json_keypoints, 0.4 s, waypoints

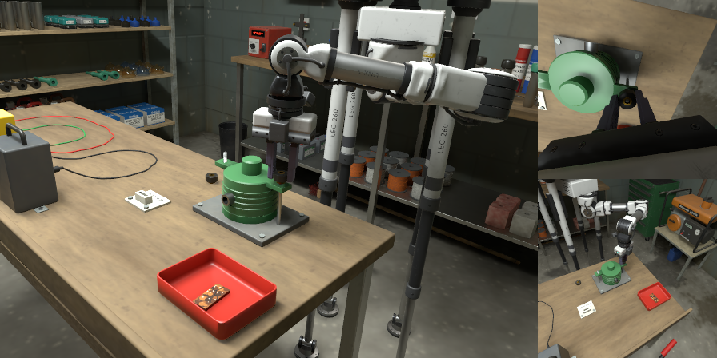R 667 -141 127, 0 0 -100, -3 100 0, 29. Base. Camera 1417 101 455, -86 -31 -40, -36 93 5
{"arm": {"points": [667.2, -141.1, 246.8, 667.8, -165.8, 126.8, 666.1, -117.1, 126.7]}, "base": [0.0, 0.0, 0.000]}

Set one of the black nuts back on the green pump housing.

{"arm": {"points": [668.9, -139.8, 244.7, 647.0, -161.4, 124.8, 689.9, -118.5, 124.6]}, "base": [0.2, 0.8, 0.000]}
